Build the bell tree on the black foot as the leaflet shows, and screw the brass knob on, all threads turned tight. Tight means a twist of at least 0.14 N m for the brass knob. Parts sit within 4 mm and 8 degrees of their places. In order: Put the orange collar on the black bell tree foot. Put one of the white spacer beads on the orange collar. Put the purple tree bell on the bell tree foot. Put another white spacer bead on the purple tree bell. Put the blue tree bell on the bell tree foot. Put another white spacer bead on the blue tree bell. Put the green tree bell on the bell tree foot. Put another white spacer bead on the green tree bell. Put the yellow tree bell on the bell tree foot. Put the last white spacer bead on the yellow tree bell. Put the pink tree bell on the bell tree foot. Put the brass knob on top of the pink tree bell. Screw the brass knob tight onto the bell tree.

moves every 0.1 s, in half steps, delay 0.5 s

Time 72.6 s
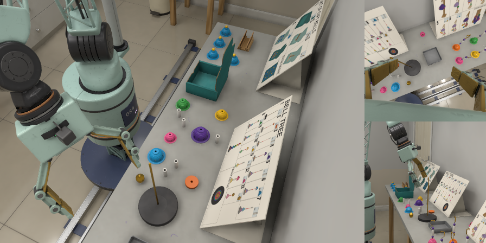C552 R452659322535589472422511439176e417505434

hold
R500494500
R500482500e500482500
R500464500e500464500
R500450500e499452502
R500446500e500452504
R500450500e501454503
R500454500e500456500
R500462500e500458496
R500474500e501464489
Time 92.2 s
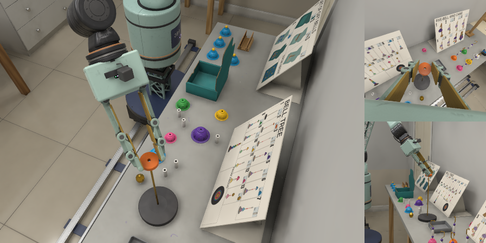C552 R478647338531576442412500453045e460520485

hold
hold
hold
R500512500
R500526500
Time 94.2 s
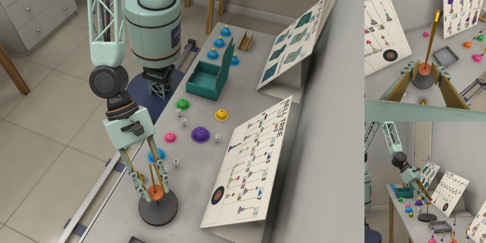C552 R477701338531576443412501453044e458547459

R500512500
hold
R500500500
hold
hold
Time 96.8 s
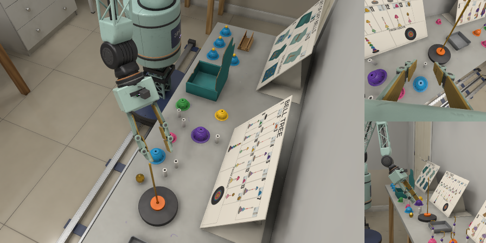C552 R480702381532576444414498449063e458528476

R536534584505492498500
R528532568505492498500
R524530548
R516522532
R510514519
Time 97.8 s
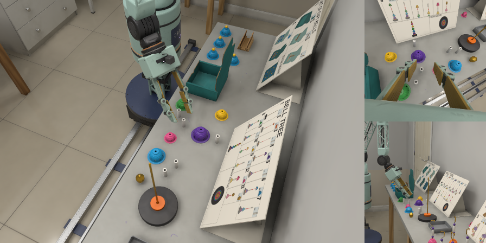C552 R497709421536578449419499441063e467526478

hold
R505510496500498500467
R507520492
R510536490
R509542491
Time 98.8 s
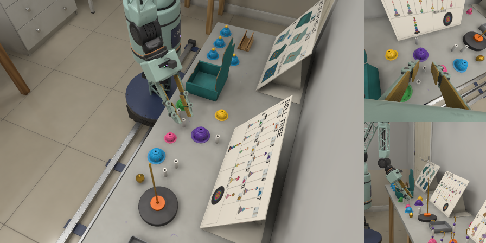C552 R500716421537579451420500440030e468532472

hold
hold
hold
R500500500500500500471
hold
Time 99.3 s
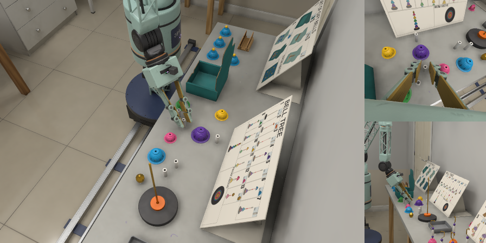C552 R500721421537579450420500440030e469536468

hold
hold
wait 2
R500498500
R500488500
R500472500
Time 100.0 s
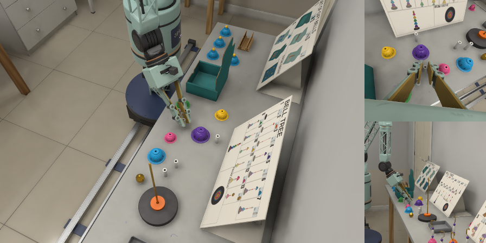C552 R500721421537579450420500440014e469536468

R497446494
R493426484502502501500
R488410468
R483406452500502500500
R478412437500504500500
R474418428
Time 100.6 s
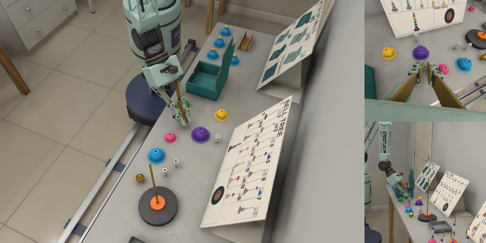C552 R500717421537578450420500440014e469531473

R470424422498506499500
R468428418498506499500
R469430416497506501500
R469430416497506501500
R469428416497506501500
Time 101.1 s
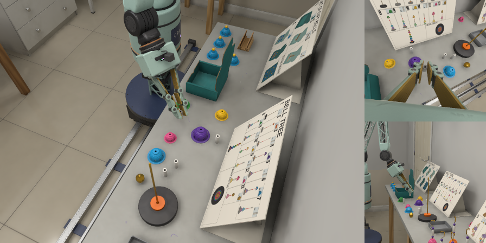C552 R496695410536579450419500442014e466516491

R469428416497506501500
R470430414497506501500
R471430417497508498500
R471430417497508498500
R469430416496506500500
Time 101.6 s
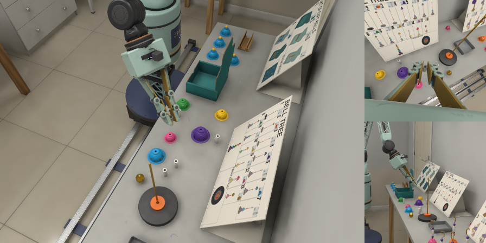C552 R488677389534579449417501445014e463511497

R471432417496506500500
R472436423496506500500
R479446435
R483456449496504500500
R489468462
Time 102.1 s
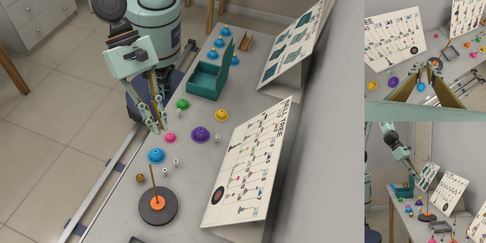C552 R479659368532580448414501449014e460511497

R492478473
R495488484498502499500
R497492489
R498496495
R499496497
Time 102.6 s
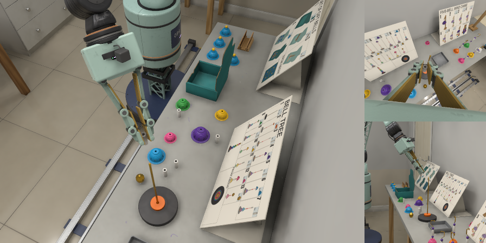C552 R473645351530579447412500452014e459514494

R498500499
hold
hold
hold
R503500495
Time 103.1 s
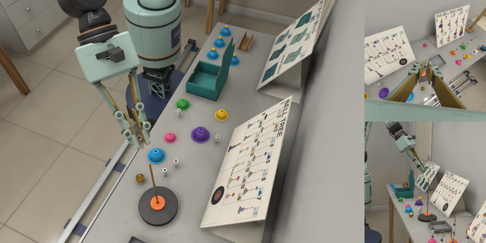C552 R472643348530579446412500453014e458514494

R508500486
R516504475
R519504465
R520504463497502501500
R519502467
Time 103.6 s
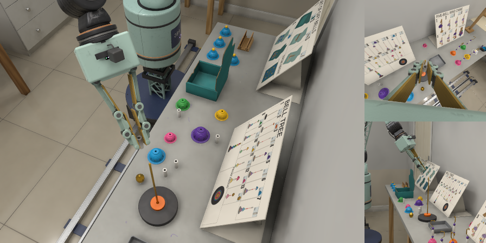C552 R472643348530579446412500453014e458514493

R514502476
R510500483
R506500490
R506500494
R502504497
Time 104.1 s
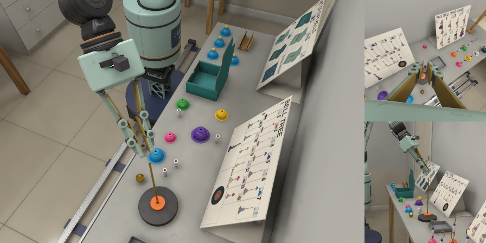C552 R476644341529579446412500453014e461518488

R500506500
R500510500
R500510500
R500510500
R500510500
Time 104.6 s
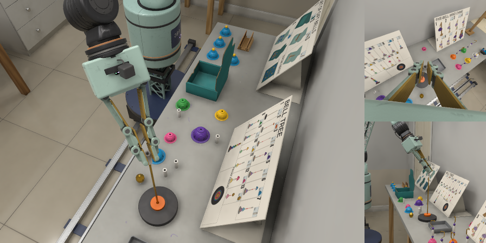C552 R478644337529578445412500453014e461520486

R500508500
hold
hold
hold
R500512500
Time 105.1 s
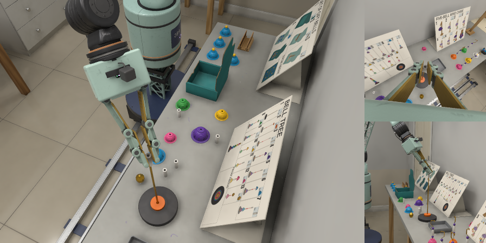C552 R478646337529578445412500453014e461520485

R500530500
R500562500
R500586500
R500608500
R500618500500500500500
R500618500
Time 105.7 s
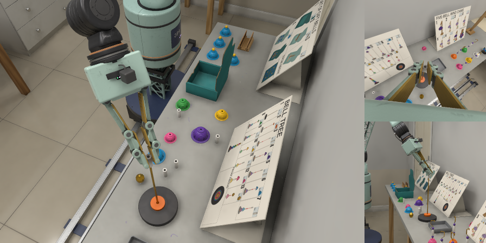C552 R478648337529579445412500453014e461521484

R500620500
R500618500
R499618502
R501606503
R500592500
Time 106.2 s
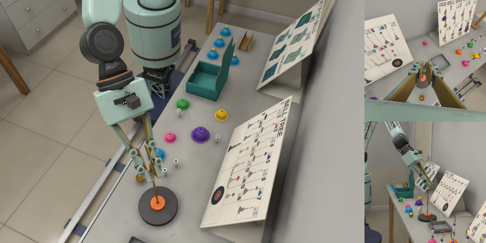C552 R478673337529579445412500453014e460532472

R500568500
R500546500
R499526502
R502514501
R500504500
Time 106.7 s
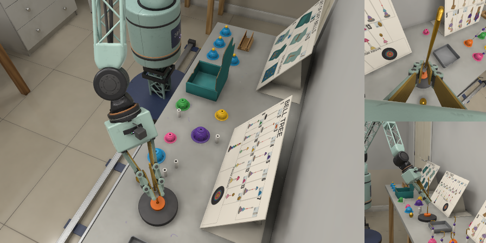C552 R478702337529578445412500453013e459547459

R500500500
hold
hold
R500500500500500500540
R500500500500500500540
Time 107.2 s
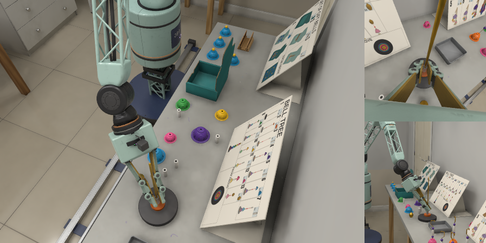C552 R478711337529578445412500453013e459552456

R500500500500500500540
R500500500500500500540
R500500500500500500540
R500500500500500500535
hold
hold
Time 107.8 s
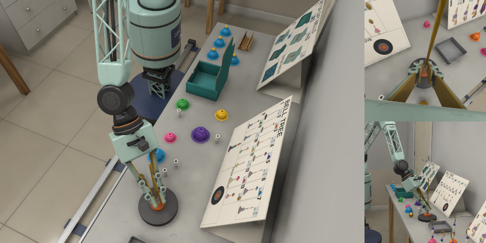C552 R478711337529579445412500453028e459552456

R499498502
R494496510
R489490524
R484484546
R480480569
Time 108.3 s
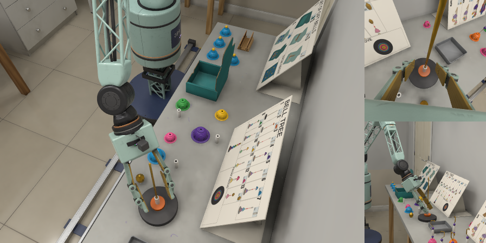C552 R478711337529579445412500453077e459552456

R486480591503498499500
R500482603503496499500
R518490608503494499500
R533498610503494499500
R545504605503494499500
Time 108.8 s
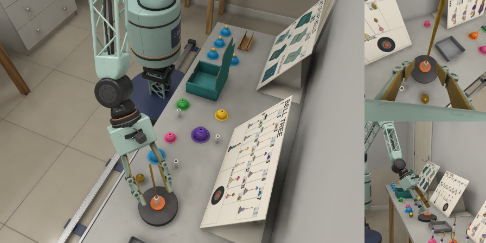C552 R475708346529578445412499453077e457546460

R553506603503494499500
R556508600504492500500
R560508598504490500500
R566510592504488497500
R570512587504488497500
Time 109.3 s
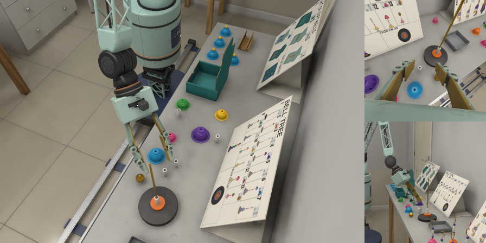C552 R479705372530578445413499451077e458534471

R576512581504486497500
R578510573503484499500
R571512558503484499500
R562512544504486497500
R546508528502488497500
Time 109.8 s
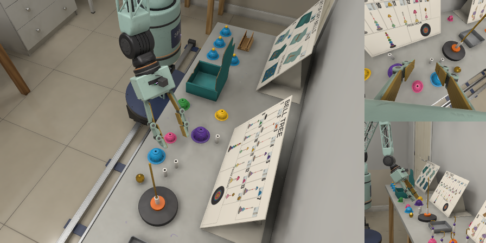C552 R494707396533578447416499445077e467528476

R532506520
R520504513501494498500
R514502508
R510500503501496498500
R506502501
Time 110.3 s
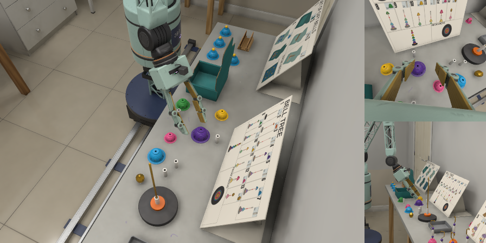C552 R511709409539578451422499437077e476528476

hold
hold
hold
R504510497
R508524493
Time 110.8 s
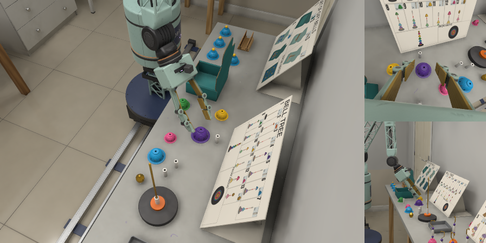C552 R514710411541578452424499435077e478528476

R512542491
R510552490
R507548492
R502536497
R500518500
R500510500
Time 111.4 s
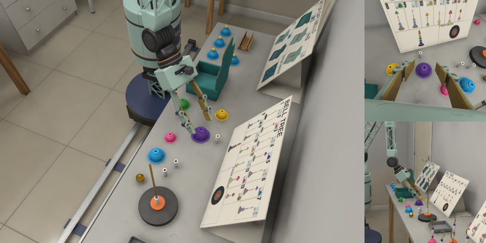C552 R515713410541578453425500434077e479532472

hold
hold
R500500500500500500466
hold
hold
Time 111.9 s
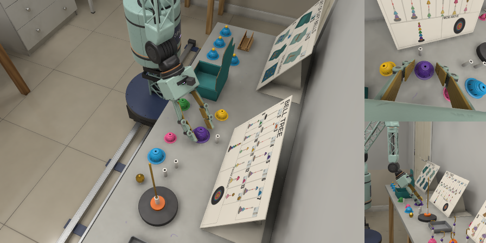C552 R516722409541578453425500434077e480540465

hold
hold
hold
R500498500
R500486500
R498470499
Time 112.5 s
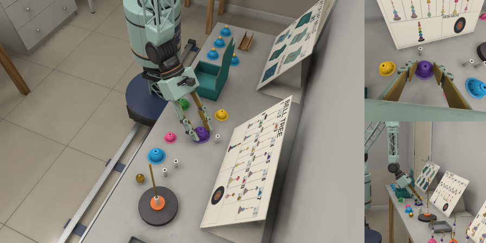C552 R516723409541578453425500434056e480540465

R494440494
R488418484502502501500
R478402469502504501500
R466400454500504500500
R456408443500506500500
R449414435500506500500
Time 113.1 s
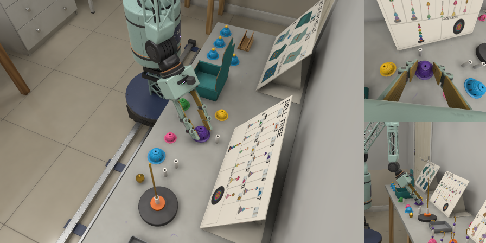C552 R516719409541578452424500435055e479535470

R449420428498508499500
R445422426498510499500
R445424426498510499500
R443424425497510501500
R443424425497508501500
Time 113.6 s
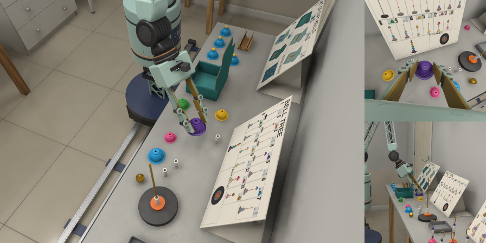C552 R508695399539578452422500437055e472519487

R445424426497510501500
R445424426497510501500
R445422426497510501500
R445422426497510501500
R449428428496508500500
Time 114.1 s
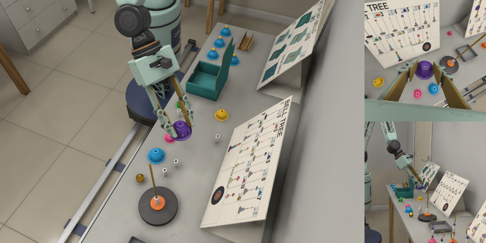C552 R494675380536579450418501443055e465514493

R455436436496508500500
R462446449496508500500
R473460462
R482474474497504501500
R488486484
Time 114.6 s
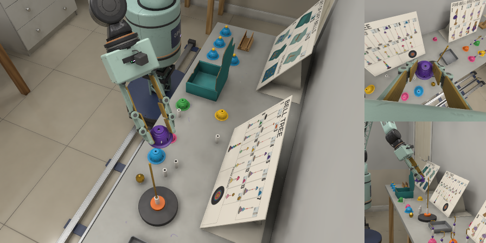C552 R480656362532579448414501449055e460513495

R494490490
R496494495
R497496496
hold
hold
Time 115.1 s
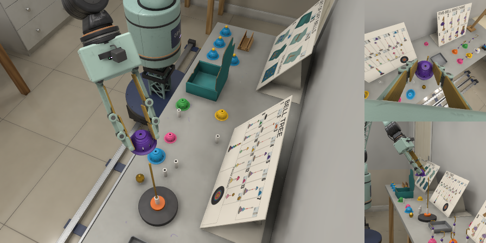C552 R472645351530578446412501452055e458513495

hold
hold
R504500493
R510500483
R520502463
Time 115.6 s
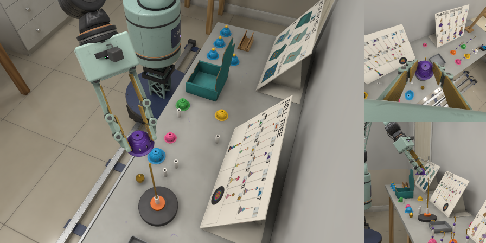C552 R471644350530578445412500453055e458514494

R528506449
R529516448497502501500
R525526455
R516534472
R506540490497500498500
R501534498
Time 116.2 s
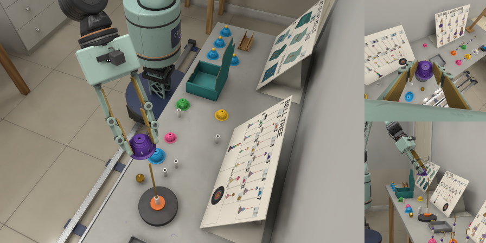C552 R473645345530579446412500452055e459517490

R499522502
R499514502
R499510502
R500510500
R500512500
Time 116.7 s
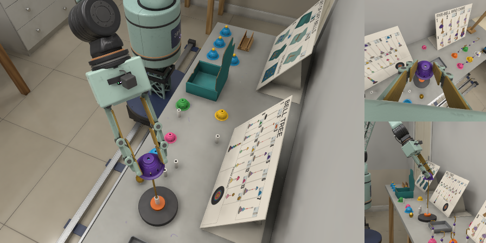C552 R478653337529578445412500453055e461523482

hold
hold
hold
hold
R500512500
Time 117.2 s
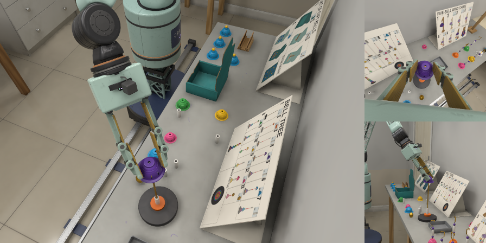C552 R477656337529578444412500453055e460524481

R500526500
R501550498
R500572500
R500590500
R499600502
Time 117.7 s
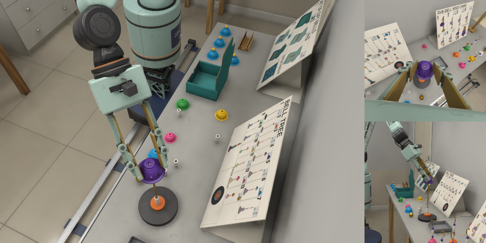C552 R477657337529578445412500453055e460524481

R500604500
R500606500
R499602502
R499598502
R499584502
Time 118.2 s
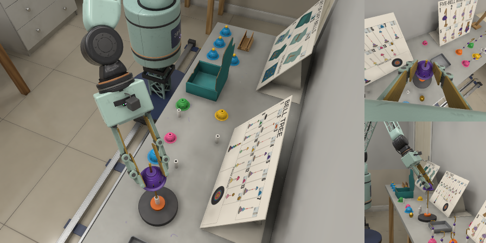C552 R478673337530578445412500453056e460532472

R500570500
R499550502
R500534500
R499520502
R500510500
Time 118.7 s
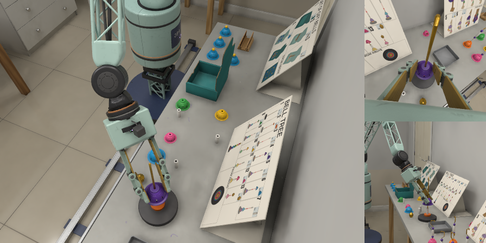C552 R477700337530578445412500453056e459546460

R500504500
hold
hold
R502500501500500500521
hold
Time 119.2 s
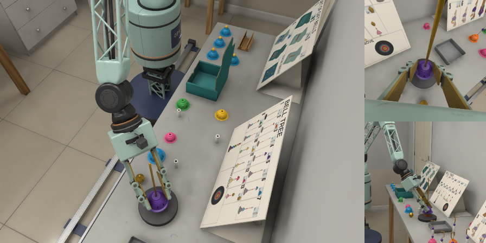C552 R477710337530578444412500453056e458551456

hold
hold
hold
hold
R497496505
R491494516
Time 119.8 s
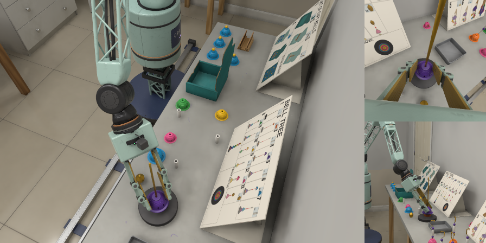C552 R478710337529578444412500453069e459551456

R484488537
R482482561
R491482586500498500500
R508488601501494498500
R532502603501492498500
